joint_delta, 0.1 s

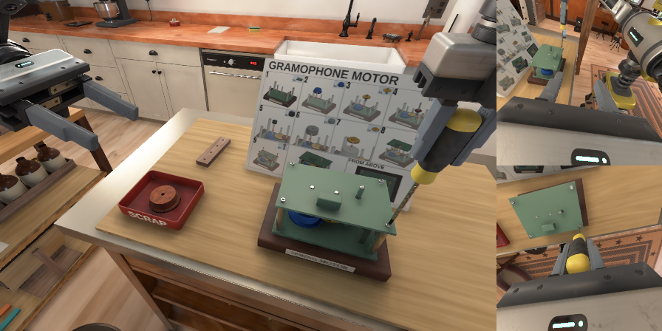R joints 111 35 -84 102 -70 103 -113, 404 -123 291, 2 0 -100, 4 -100 0, 29. L joints 105 98 -92 114 159 -80 107, 303 266 314, -1 -94 -35, -100 1 0, 59. Torso joints 490. Base. Head 18 41. Camera 120 26 461, 72 24 -66, 31 -95 0

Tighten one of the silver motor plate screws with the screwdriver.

R503502483506500486571490 L500499500499500500501500 B500500500
